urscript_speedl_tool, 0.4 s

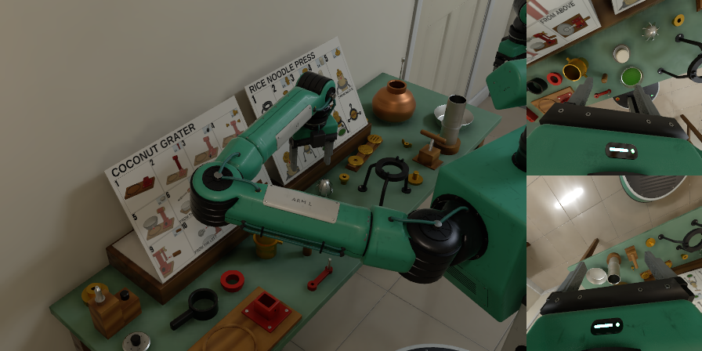R 664 778 1369, 0 100 0, -83 0 -56, 110. L 118 873 1131, 0 100 1, 96 0 29, 78. Base. Camera 1111, 0 63 78, 100 0 0

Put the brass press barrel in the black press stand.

speedl(in_tool([0.000, 0.001, 0.000, 0.00, 0.00, 0.00]), a=5) # right
rq_move(0) # right
speedl(in_tool([-0.064, -0.178, 0.132, 0.00, 0.00, 0.30]), a=5) # left
rq_move(75) # left
set_base([0.000, 0.000, 0.000])
